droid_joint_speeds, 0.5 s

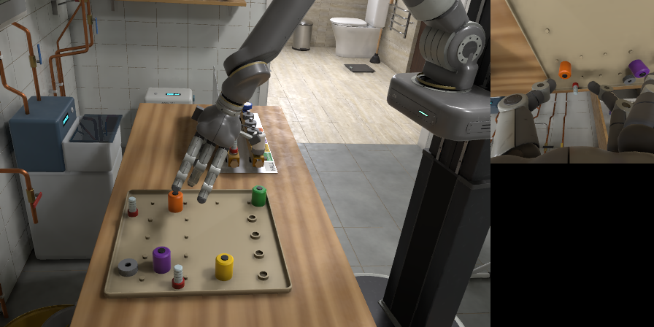R joints -2 42 1 104 -40 17 -38, 700 -5 135, 37 -12 -92, 35 94 2, 60, tips 0 -42 176, 30 124 157, 0 40 178, -30 125 157. Torso joints 891. Base. Camera 891 944 677, -28 -84 -47, -96 28 6

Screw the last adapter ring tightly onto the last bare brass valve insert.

[-0.32, 0.42, -0.05, -0.75, 0.02, 0.45, 0.12, 0.60, 0.000, 0.000, 0.000, 0.000, 0.000, 0.000, 0.000, 0.000, 0.000, 0.000, 0.000, 0.000, 0.000, 0.000, 0.000, 0.000]
